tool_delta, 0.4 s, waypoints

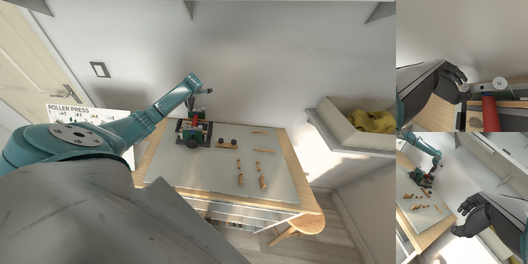R 499 340 45, -11 88 45, -21 -47 86, 40, tips 15 19 125, 24 74 126, 6 74 125. L -49 466 633, 1 100 0, 40 0 -92, 28, tips 15 -25 124, 24 -68 126, 6 -68 125. Base. Head 41 47. Camera 1504, 0 73 68, 100 0 0

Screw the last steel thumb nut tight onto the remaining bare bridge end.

R500500500501500500501t500500500i500500500m500500500 L500501500500499416499t500500500i500501500m500499500 B500500500 E499500
